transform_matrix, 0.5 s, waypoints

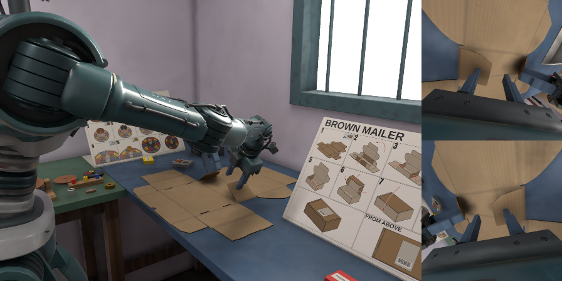R 561 84 56, -7 50 -86, 10 -86 -51, 51. L 547 200 56, 6 -50 -86, 11 -86 50, 51. Base. Camera 29 -802 451, 44 86 -25, 89 -46 -2
right matrix: 0.992 0.104 -0.073 0.561 0.127 -0.856 0.501 0.084 -0.011 -0.507 -0.862 0.056; gripper: 0.051
left matrix: 0.992 0.108 0.060 0.547 0.123 -0.858 -0.498 0.200 -0.002 0.502 -0.865 0.056; gripper: 0.051
base: 0.000 0.000 0.000

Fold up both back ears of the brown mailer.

right matrix: 0.992 0.107 -0.068 0.559 0.127 -0.849 0.513 0.093 -0.003 -0.518 -0.856 0.046
left matrix: 0.992 0.105 0.063 0.548 0.123 -0.852 -0.509 0.191 0.000 0.513 -0.858 0.046
